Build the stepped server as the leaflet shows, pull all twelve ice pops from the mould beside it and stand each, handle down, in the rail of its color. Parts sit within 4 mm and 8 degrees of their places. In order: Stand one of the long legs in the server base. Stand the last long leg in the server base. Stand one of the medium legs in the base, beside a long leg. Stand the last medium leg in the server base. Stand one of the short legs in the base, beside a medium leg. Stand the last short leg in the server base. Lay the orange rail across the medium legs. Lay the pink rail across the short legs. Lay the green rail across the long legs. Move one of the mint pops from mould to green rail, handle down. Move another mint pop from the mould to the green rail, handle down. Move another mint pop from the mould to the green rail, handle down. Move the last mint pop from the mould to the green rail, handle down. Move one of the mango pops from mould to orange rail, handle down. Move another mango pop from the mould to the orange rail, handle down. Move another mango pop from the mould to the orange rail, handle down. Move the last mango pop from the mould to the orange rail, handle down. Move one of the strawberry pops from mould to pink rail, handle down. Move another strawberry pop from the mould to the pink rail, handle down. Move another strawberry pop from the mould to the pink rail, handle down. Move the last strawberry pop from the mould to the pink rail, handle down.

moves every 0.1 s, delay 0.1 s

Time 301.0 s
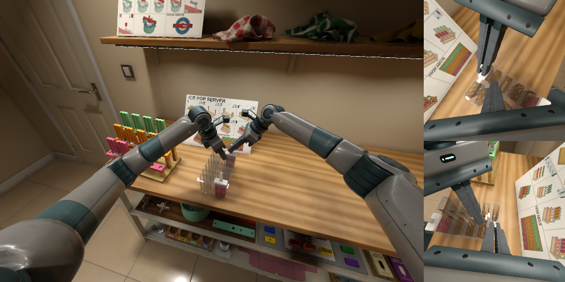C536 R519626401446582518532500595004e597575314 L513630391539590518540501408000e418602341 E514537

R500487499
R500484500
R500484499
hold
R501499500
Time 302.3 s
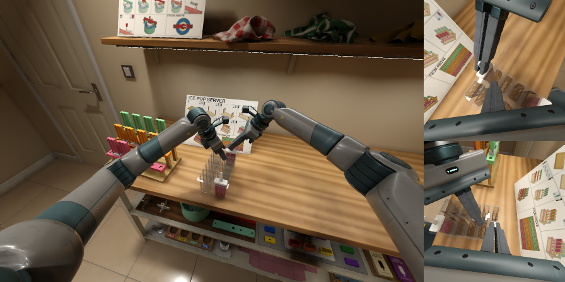C536 R519622402446582518532500595004e597573315 L513630391540590519540501408000e417603341 E514537

hold
R500492500 L499513497
R500483500
R501465500 L499512497
R501451500 L499511497
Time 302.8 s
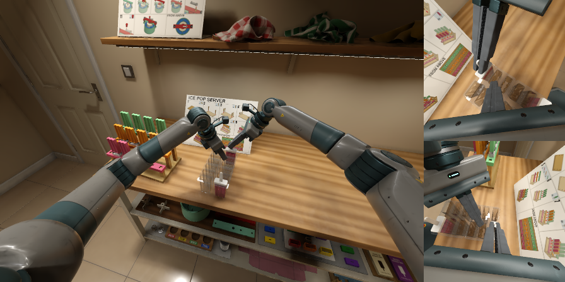C536 R519619402446582518532500595004e597572315 L513630391540590519540501408000e417603341 E514537

R501444500
R500446499 L499509497
R499454499501500501500 L499504498
R500463500501501503500 L499497498
R501477501504502509500 L496486498
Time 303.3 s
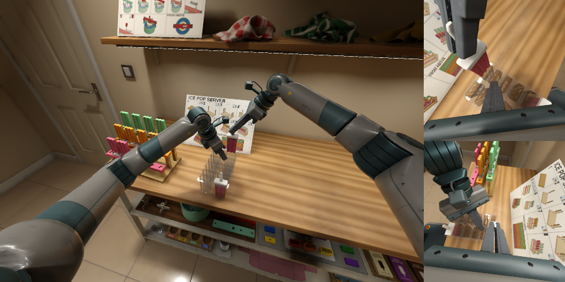C536 R519598402446582519532500595004e597560316 L513630391540590518540501408000e417603341 E514537

R502488502507503516500 L493472496e502488506
R503500502511505525500 L486454493
R505506502514506531500 L481446489499500500500
R506507500516507535500 L479447489496497496500
R506503496516508537500 L480455490491494491500
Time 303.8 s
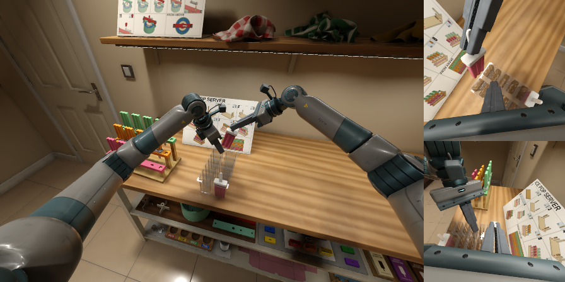C536 R520595403426559532538497592004e607571309 L508616389539590517540500408000e416597343 E514537

R506495489515508538500 L481464492484489484500
R505487483514508538500 L482470493479486478540
R501479476514508538500 L483474495476483474540
R495474472514507538500 L484474496475482472540
R486471469516507538500 L484474497475481472525e481527479
